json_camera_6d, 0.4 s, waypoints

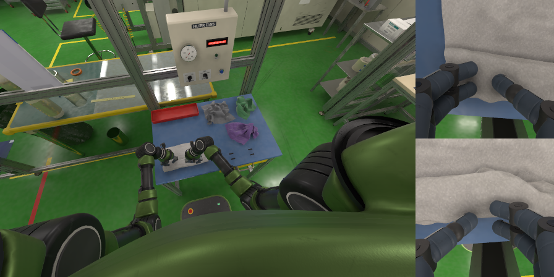R -86 145 914, -1 47 88, 97 -20 11, 13, tips 0 -16 145, 12 14 146, -12 15 147. L -239 152 911, -1 46 89, 97 -20 11, 14, tips 0 16 145, 12 -16 147, -12 -15 147. Base. Camera 1734, 0 -47 -88
{"right": {"position": [-0.086, 0.145, 0.914], "rotation": [-0.231, -0.862, 0.452, 0.973, -0.202, 0.112], "gripper": 0.013, "thumb": [0.000, -0.016, 0.145], "index": [0.012, 0.014, 0.146], "middle": [-0.012, 0.015, 0.147]}, "left": {"position": [-0.239, 0.152, 0.911], "rotation": [-0.230, -0.862, 0.451, 0.973, -0.200, 0.114], "gripper": 0.014, "thumb": [0.000, 0.016, 0.145], "index": [0.012, -0.016, 0.147], "middle": [-0.012, -0.015, 0.147]}, "base": [0.000, 0.000, 0.000]}

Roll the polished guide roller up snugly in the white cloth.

{"right": {"position": [-0.087, 0.142, 0.917], "rotation": [-0.231, -0.860, 0.455, 0.973, -0.202, 0.113], "gripper": 0.015, "thumb": [0.000, -0.017, 0.146], "index": [0.012, 0.017, 0.148], "middle": [-0.012, 0.015, 0.147]}, "left": {"position": [-0.239, 0.147, 0.900], "rotation": [-0.229, -0.863, 0.450, 0.973, -0.200, 0.112], "gripper": 0.016, "thumb": [0.000, 0.016, 0.146], "index": [0.012, -0.015, 0.147], "middle": [-0.012, -0.018, 0.148]}, "base": [0.000, 0.000, 0.000]}
